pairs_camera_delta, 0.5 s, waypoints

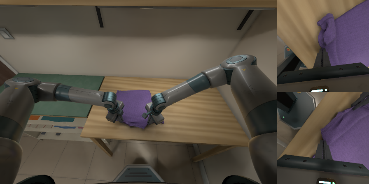R 78 215 716, -11 64 76, -47 -71 53, 3. L -122 205 727, 11 63 77, 39 -74 55, 3. Base. Head 0 48. Camera 694, 0 -67 -74

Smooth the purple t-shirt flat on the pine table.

R: position x=+0 y=-11 z=-9 rotation rx=-0.7 ry=+0.5 rz=+0.3 grip=+2 | L: position x=-2 y=-11 z=-12 rotation rx=-0.5 ry=-0.3 rz=+0.2 grip=+1 | base forward=+0 left=+0 turn_left=+0.0 | head pan=+0.1 tilt=+0.0
